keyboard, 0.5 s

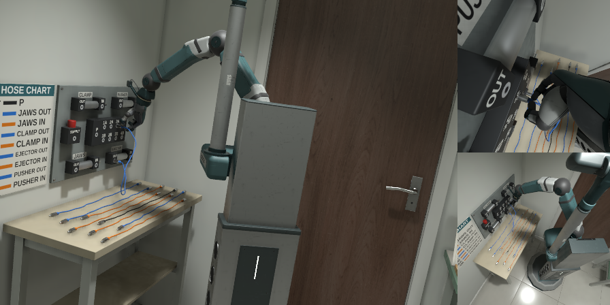R -406 310 1927, -62 71 -33, 33 62 71, 0, tips 18 35 107, 19 56 108, 7 46 62. Base. Camera 602, 3 18 98, 99 -15 0

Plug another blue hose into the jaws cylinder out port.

> z12 thumb -1 -6 0 index -1 10 -1 middle 0 -2 9
